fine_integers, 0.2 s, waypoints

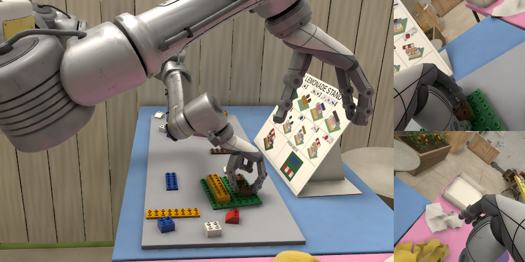R 690 -400 350, 0 0 -100, 100 0 0, 104, tips 9 -10 133, 25 112 135, 7 113 135, -11 113 131. L 661 -62 44, 1 -2 -100, -99 -11 0, 30, tips 15 -27 134, 26 -74 135, 7 -74 135, -11 -47 60. Base. Camera 447 -998 538, 8 94 -34, 100 -8 2
69038,-40015,34983,-22183,-22200,17,10370,876,-997,13307,2489,11225,13492,652,11269,13534,-1138,11310,13134,66096,-6207,4399,23301,-20940,237,3039,1479,-2735,13368,2604,-7405,13536,699,-7383,13503,-1071,-4655,6049,0,0,0

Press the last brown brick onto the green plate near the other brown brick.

68969,-40057,34978,-22198,-22213,9,10370,877,-993,13308,2491,11221,13493,655,11266,13535,-1140,11305,13136,66096,-6207,5999,23277,-20996,157,4037,1379,-2035,13368,2604,-8005,13536,699,-8083,13503,-1071,-4555,6349,2,-53,-1
